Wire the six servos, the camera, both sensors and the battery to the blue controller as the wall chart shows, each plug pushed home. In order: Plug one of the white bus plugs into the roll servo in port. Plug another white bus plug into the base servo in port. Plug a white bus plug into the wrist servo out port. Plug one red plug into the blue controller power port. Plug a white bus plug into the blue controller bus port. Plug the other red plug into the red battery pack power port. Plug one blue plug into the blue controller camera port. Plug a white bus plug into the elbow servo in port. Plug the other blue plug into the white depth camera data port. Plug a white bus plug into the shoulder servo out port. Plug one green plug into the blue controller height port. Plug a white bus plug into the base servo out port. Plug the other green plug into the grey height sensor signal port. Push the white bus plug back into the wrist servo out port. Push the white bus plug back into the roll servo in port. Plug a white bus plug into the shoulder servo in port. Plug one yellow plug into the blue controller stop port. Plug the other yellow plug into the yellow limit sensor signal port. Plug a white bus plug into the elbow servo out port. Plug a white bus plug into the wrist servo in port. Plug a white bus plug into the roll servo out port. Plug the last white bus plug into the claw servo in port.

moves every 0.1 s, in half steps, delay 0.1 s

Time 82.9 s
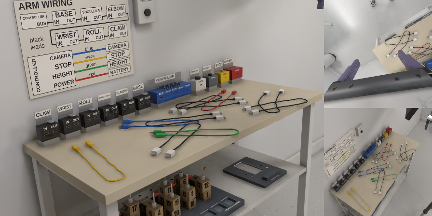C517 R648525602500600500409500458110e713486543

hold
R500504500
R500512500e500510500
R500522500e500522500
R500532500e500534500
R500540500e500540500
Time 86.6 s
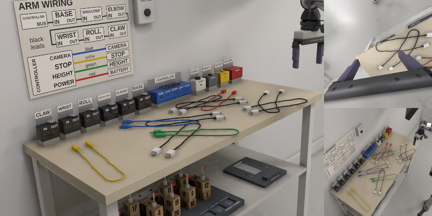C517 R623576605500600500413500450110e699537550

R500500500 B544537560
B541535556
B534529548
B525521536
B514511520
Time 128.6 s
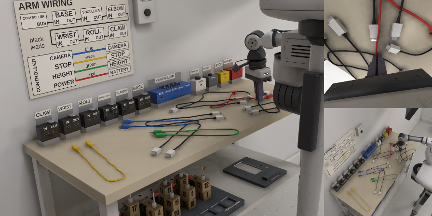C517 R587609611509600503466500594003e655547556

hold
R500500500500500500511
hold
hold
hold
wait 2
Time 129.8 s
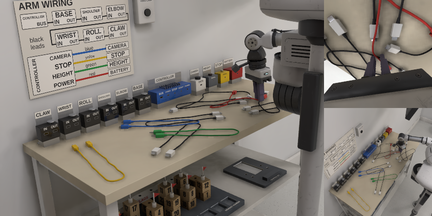C517 R587609611509600503466500594014e655546556

R497456513500466500500
R495460524500446500500e491494506
R492470537500434500500e491502513
R492478543500428500500e488512519
R492486543500428500500e489516521
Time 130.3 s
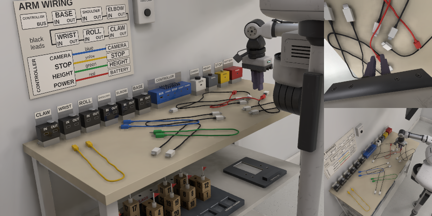C517 R586598616507600507435500576014e653545557

R491490541500428500500e489518521
R491492541500426500500e489520521
R492496543500426500500e487520522
R490498544502426500500e485518522
R489500548502426500500e481520525
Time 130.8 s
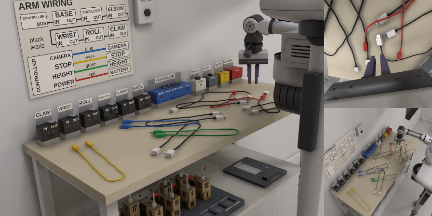C517 R583596628501600509401500516014e650550563

R490504552500426500500e475520531
R491514547500440500500e477520526
R493526532500460500500
R496524517502480500500
R498510507502492500500
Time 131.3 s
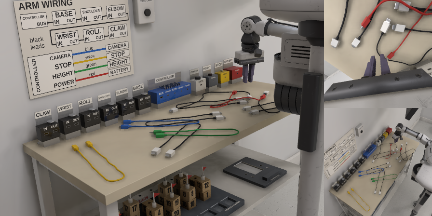C517 R581599640496600508409500459014e644556570

hold
R500500500
hold
hold
R501524498500494500500
R501546498500490500500
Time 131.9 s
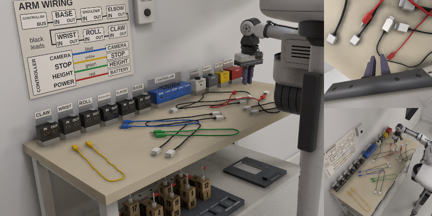C517 R580600641496599509411500455014e644557570

R502548500500492500500
R500538498
R500520500e502504500
hold
R500500500
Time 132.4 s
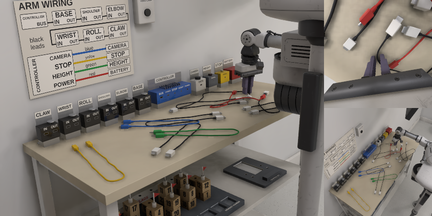C517 R581610640495599509413500451014e646562570

hold
R500500500500500500486
hold
hold
hold
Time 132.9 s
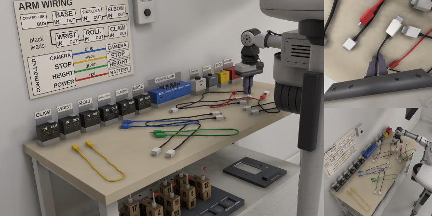C517 R581610640495599509413500451003e646562570

hold
hold
R500498502
R507484511
R509468519500498500500
